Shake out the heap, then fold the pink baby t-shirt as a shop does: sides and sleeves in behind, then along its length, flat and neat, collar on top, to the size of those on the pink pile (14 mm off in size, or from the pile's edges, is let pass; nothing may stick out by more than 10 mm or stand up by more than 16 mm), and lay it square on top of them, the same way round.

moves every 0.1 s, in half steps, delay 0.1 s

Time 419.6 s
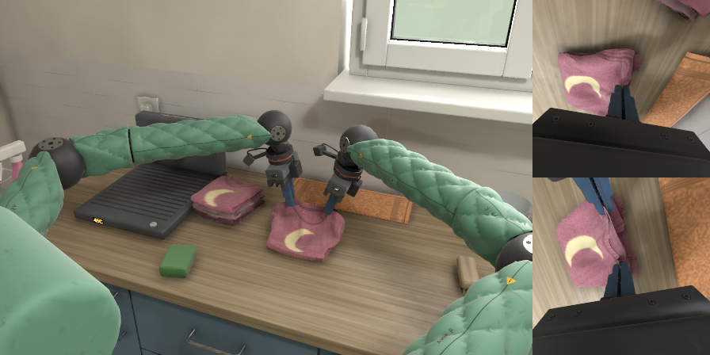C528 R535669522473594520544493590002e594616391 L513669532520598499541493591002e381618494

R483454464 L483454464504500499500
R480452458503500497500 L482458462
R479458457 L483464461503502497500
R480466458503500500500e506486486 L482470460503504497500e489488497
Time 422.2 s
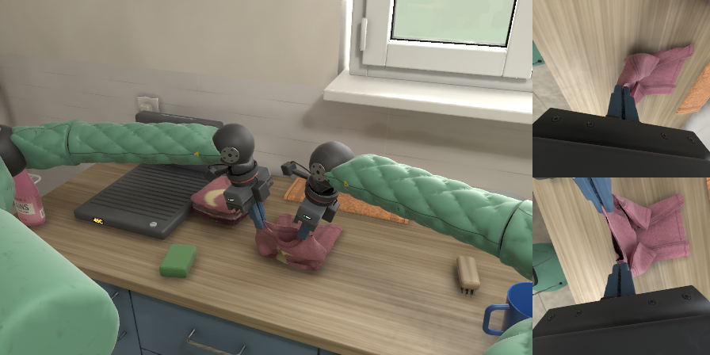C528 R516659479478593528544484589002e607605365 L494659490524597508558479579002e354609489

R484520468 L484520468503504500500
R484524465501500499500 L484524465503504500500e494510503
R486526467501500499500 L486526467504504499500
R486526470 L486524470
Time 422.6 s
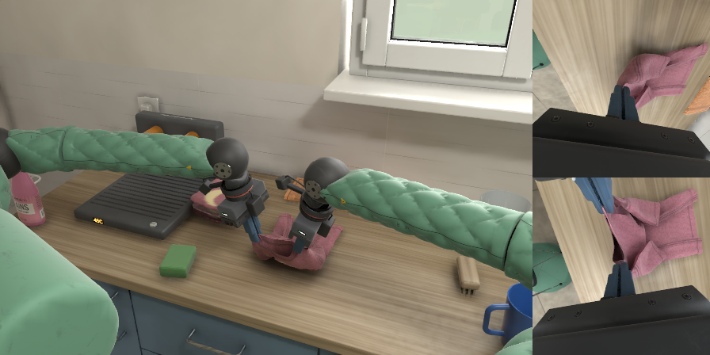C528 R514664473478593530543482588002e608606362 L491664484525596509560477577002e352610489

R484528468501500499500 L483528470501502499500
R484526468 L483528470503504500500
R484526468504500499500 L484528468503504500500
R486528470e503512497 L487526468504502499500
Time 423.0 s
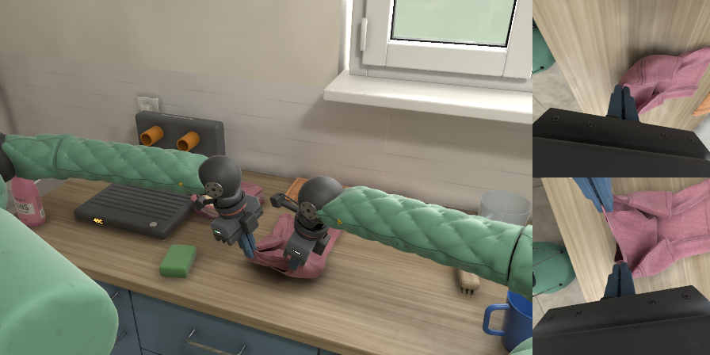C528 R511670467479593531543481588002e610608360 L488671477526596511562475575002e349612489

R487530471 L487528471
R488530473503500497500 L486532473504502499500e497516503
R487530474 L487532474e496514504
R487530474 L487532474501502499500e498520504
